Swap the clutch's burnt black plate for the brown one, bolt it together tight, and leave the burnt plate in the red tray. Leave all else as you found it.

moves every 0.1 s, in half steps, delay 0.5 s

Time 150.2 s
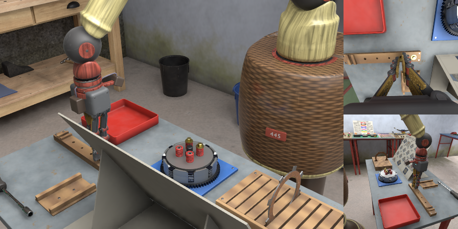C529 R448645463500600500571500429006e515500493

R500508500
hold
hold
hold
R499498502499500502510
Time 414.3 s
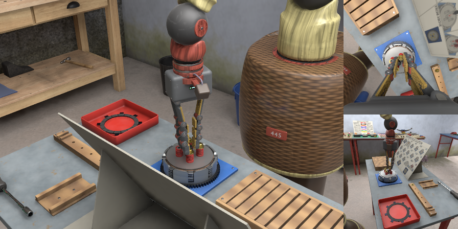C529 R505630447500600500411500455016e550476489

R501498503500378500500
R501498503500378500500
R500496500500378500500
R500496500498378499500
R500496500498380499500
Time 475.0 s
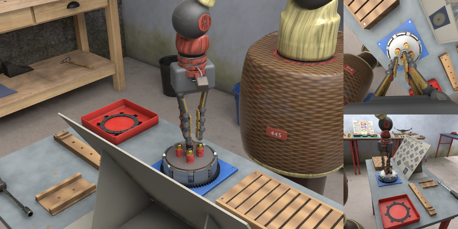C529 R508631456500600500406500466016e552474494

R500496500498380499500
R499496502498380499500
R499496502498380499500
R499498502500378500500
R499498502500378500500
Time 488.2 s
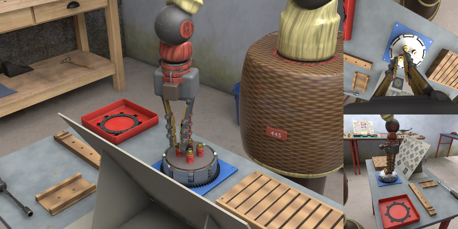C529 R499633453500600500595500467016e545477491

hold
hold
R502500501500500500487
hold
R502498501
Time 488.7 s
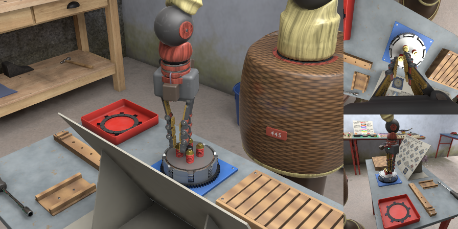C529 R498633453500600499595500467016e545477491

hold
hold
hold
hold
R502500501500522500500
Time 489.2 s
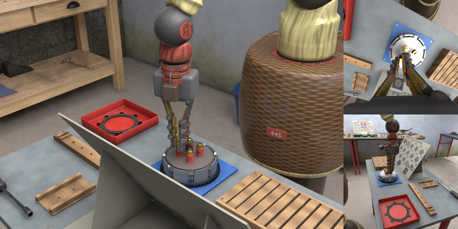C529 R498633453500600500594500467008e545477491

R501502503500566500500
R501504503500602500500
R501506503500616500500
R504510501501620498500
R504516501501620496500
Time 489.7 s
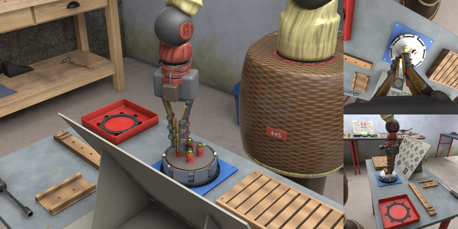C529 R498633453500600500594500466006e545477491

R506522502501620496500
R506522502503620499500
R506522502503620499500
R506522500503620499500
R506522500503622499500
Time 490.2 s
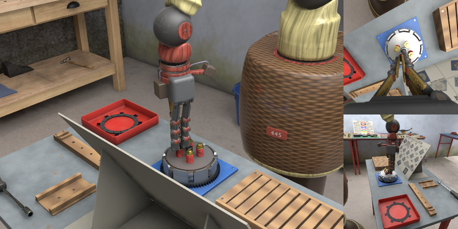C529 R498633453501600500530500405006e545478490

R506522500504622499500
R506522502503622499500
R506522502502620501500
R506522502502600501500
R506522502502556501500
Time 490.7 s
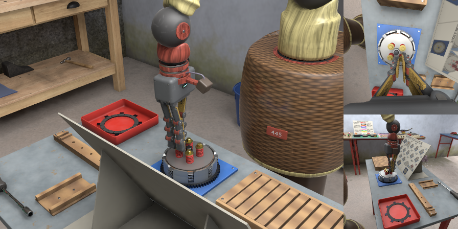C529 R498633453502600500432501426006e544478490

hold
hold
hold
R506508502499502502510
R505498504499502504500
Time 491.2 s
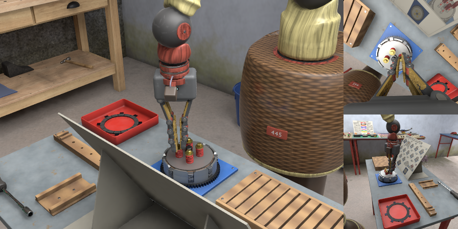C529 R499633453502600500401502512006e544478490

R503496503
R503496503
R503488503
R505482504500494500500
R514484502500456500500
R527492502500414500500
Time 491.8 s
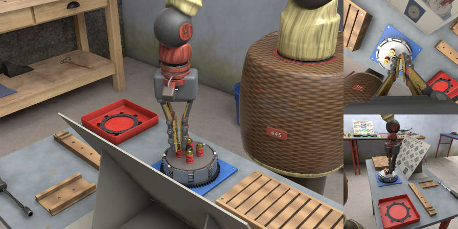C529 R499633453501600501401500515007e545478490

R537496502498390499500
R544496502498386499500
R542498501500386500500
R534498500500386500500
R523498501500386500500
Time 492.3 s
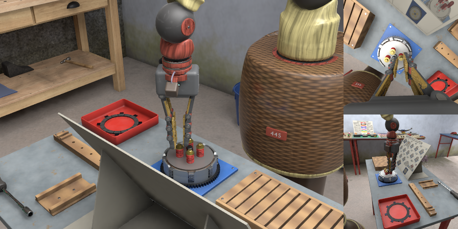C529 R500631453500600500400500504017e547476491

R514496502499386497500
R508498502501386498500
R501498503500386500500
R499498502500386500500
R501498503498386499500
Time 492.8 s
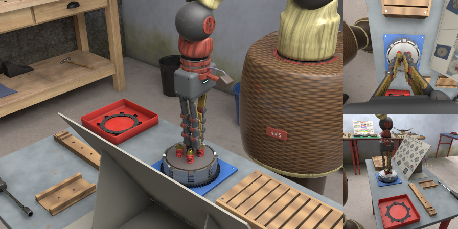C529 R509631453499600500443500418017e552474492

R501498503500386500500
R501498503500386500500
R500496500500386500500
R500498500500386500500
R500498500500386500500
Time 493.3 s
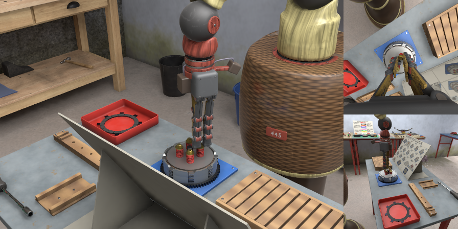C529 R511631453500600500541500409017e553473492

R501498503500386500500
R501496503500386500500
R501496503500386500500
R502498501500386500500
R502500501498394499500
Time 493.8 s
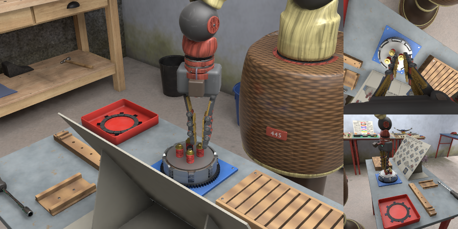C529 R511631453500600500599500487017e553473492

R502506501500432500500
R501512503500472500500
R501510503
R499502502
hold
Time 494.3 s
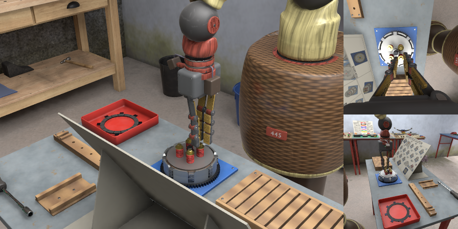C529 R511631453500600500563500578017e553473492

hold
R499500502500502500484
hold
hold
hold
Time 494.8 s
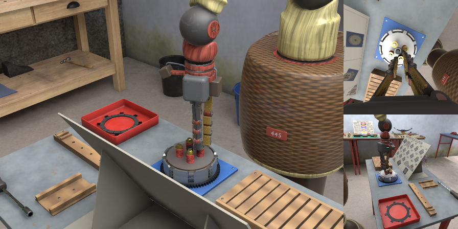C529 R511633453500600500535500593016e552474491

hold
hold
hold
hold
R499504502499500502500
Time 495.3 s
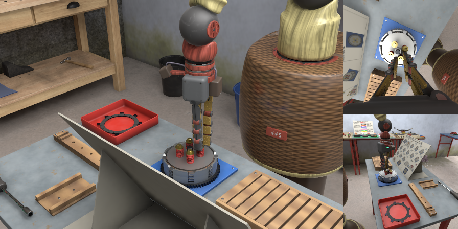C529 R511633453500600500536500593015e552475491

R497516501501500504500
R497522501501526504500
R495522503499570504500
R495522503497602501500
R494522504497616501500
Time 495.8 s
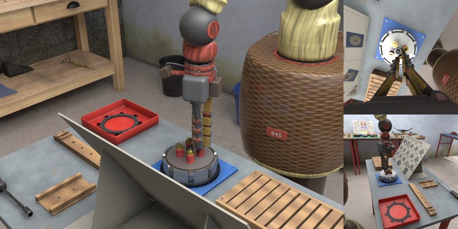C529 R511633453500600500536500593007e552475491

R496522505497618501500
R496522505497618501500
R496522505497618501500
R497522503497620501500
R497522503497620501500
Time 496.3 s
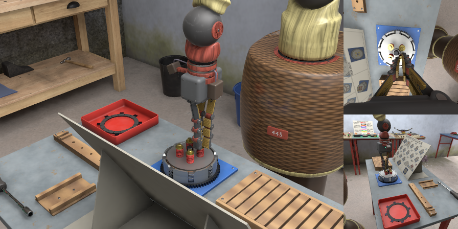C529 R511633453498600500570502572006e552475490

R497522503497620501500
R497522503497594501500
R497522503497550501500
hold
hold
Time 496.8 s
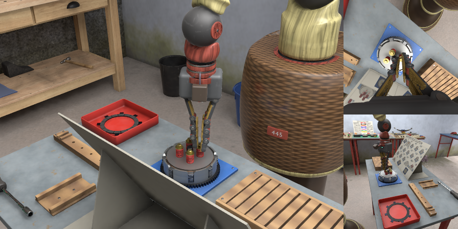C529 R511633453498600500597502476006e552475490

R497510503501504498510
R499500504
R499498504499502497500
R501496503
R501488503
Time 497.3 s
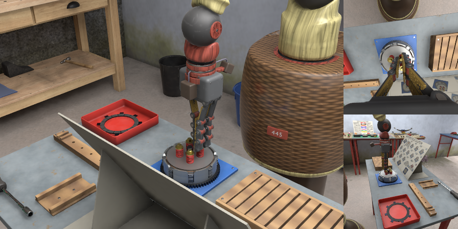C529 R511633453498600500565501424006e552476491

R499480504499494502500
R495482509500452500500
R489492515500406500500
R483498520500384500500
R479498520500382500500
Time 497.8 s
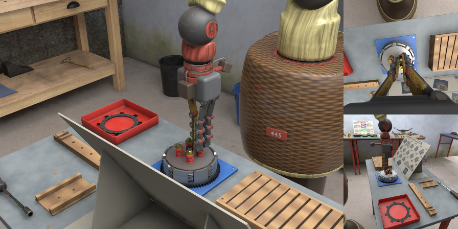C529 R511633453500600500565499424010e552475491

R481496521500380500500
R484498518500378500500
R489498513499376502500
R496498507499376502500
R501498504500376500500
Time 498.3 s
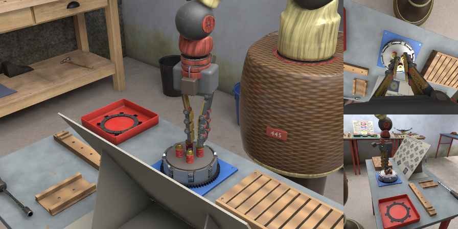C529 R509631456500600500595500468016e552474493

R501498503500376500500
R501496503498376499500
R502498501498382499500
R502506501500420500500
R502514501500466500500
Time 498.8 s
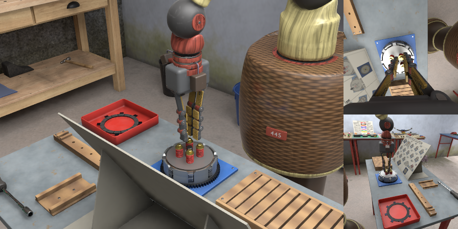C529 R505631459500600500572500569016e550474495

R501512503
hold
hold
R501500503500500500484
hold
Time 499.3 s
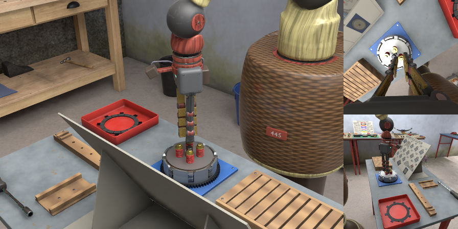C529 R505631459500600500481500598016e550474495

hold
hold
hold
hold
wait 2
R501498503500506500500
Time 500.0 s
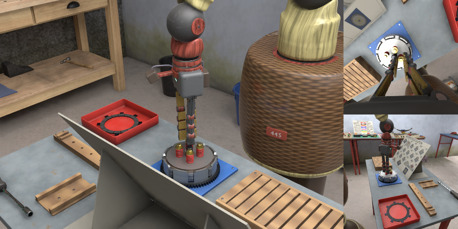C529 R505633459500600500477500597016e549475494

R499498502499544502500
R500498500501586503500
R500498500502610501500
R499498502500616500500
R499498502500616500500
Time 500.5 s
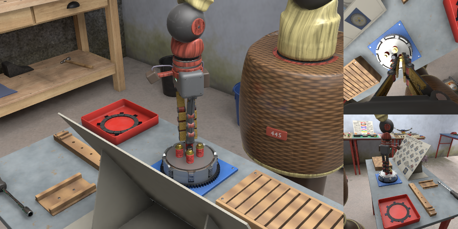C529 R505633459500600500477500597007e549475494

R499498502500616500500
R499498502500616500500
R499498502500616500500
R501498503500616500500
R501498503500616500500
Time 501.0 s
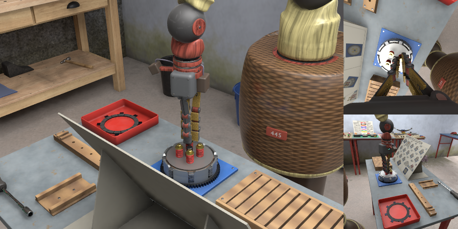C529 R505633459500600500547500588006e549475494

R501500503500618500500
R501504503500618500500
R501512503498616499500
R502520501496616499500
R502522501496618499500
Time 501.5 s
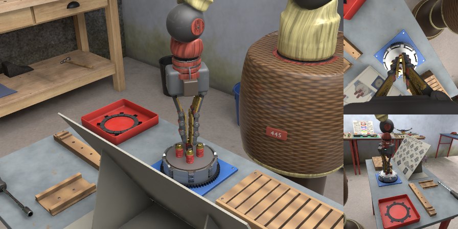C529 R505633459500600500600500505006e549475494

R503522499499618497500
R503522499501616498500
R503522499501612498500
R503522499498576499500
R501522498498534499500
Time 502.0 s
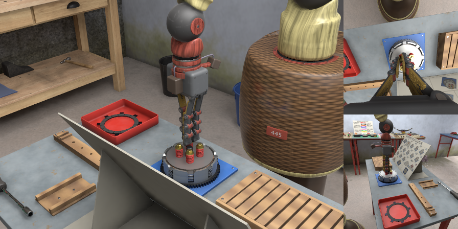C529 R505633460500600498554498416006e548476494

hold
hold
R500510500503500499510
R500500500504500499500
R500498500
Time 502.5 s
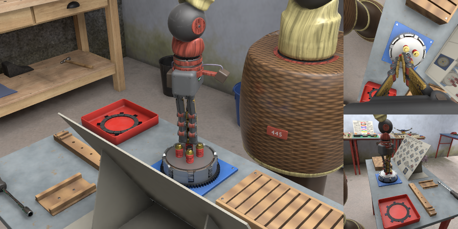C529 R505633460500600498466498406006e548475494

R501496503
R501488503
R502480501500492500500
R501482490500456500500
R501490477500414500500
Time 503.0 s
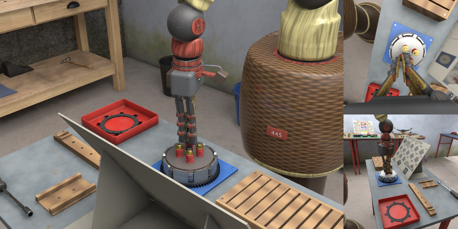C529 R505633460500600500462500407006e548475494

R499498464500392500500
R500498456500388500500
R500498460498388499500
R502498467498388499500
R501496479498388499500
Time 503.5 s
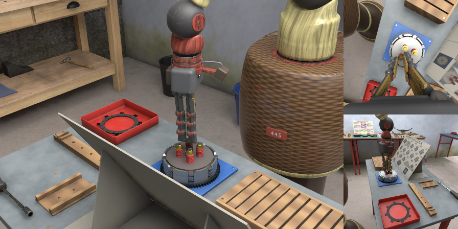C529 R505631459500600500474500404016e550474495

R500496487498388499500
R499498496498388499500
R500498500500388500500
R502498501500388500500
R502498501498386499500
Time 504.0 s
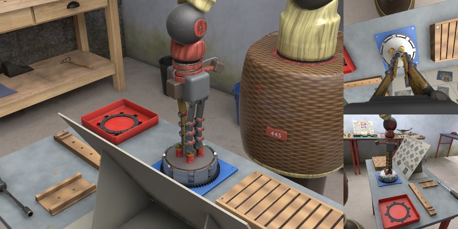C529 R505631449500600500566500425016e550476489

R502498501498386499500
R501498503500396500500
R501506503499432502500
R501514503
Re484508484
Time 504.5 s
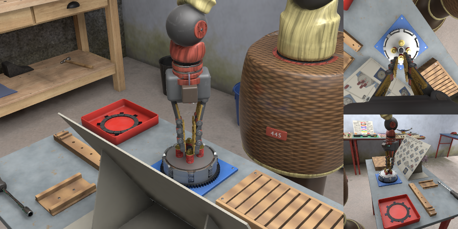C529 R505631447500600500599500516016e550476488

R499502502
hold
hold
R501500503500500500492
R502500501500500500492
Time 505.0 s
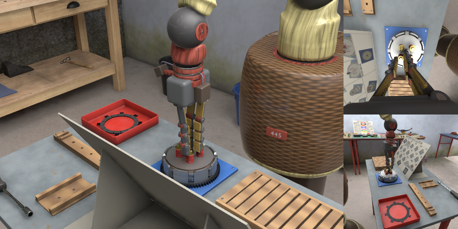C529 R505633447500600500564500576016e549477488

R501500503500500500492
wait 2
R502498501500502500490
R501498503
R501498503500500500500
hold
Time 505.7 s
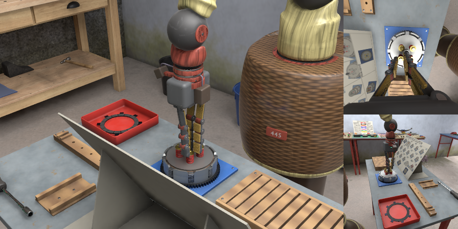C529 R505633447500600500564500577016e548477487

hold
R501498503500526500500
R499498502500570500500
R499498502500602500500
R499498502500614500500
